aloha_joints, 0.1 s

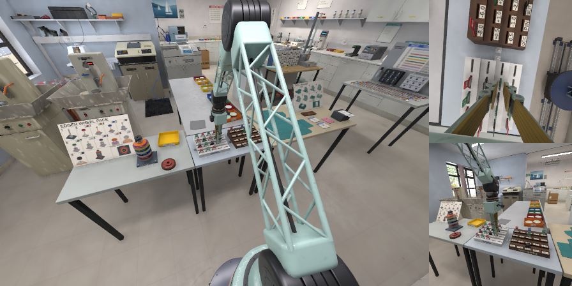R joints 9 49 93 -1 38 82, 866 -132 89, 0 -1 -100, -100 0 0, 18. Torso joints 148. Camera 60 182 786, 72 -25 -65, -33 -94 0
[0.153, 0.853, 1.622, -0.016, 0.664, 1.433, 0.10, 0.148]

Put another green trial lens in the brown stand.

[0.156, 0.864, 1.616, -0.003, 0.663, 1.420, 0.10, 0.148]
